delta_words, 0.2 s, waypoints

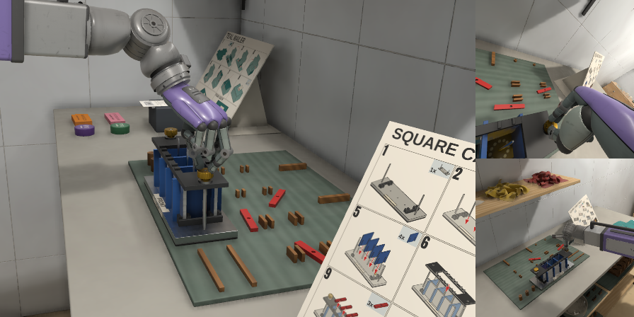R -39 285 825, 1 100 1, 88 0 -48, 8, tips 11 36 120, 19 57 121, 7 61 121, -8 29 70, -16 30 61. Base. Camera 1229, 1 32 95, 100 -4 0

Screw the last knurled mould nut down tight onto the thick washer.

R left 1 down 13 near 4 cw 30 close 8t510536478i501482493m498481491r500499497l501500499 B500500500
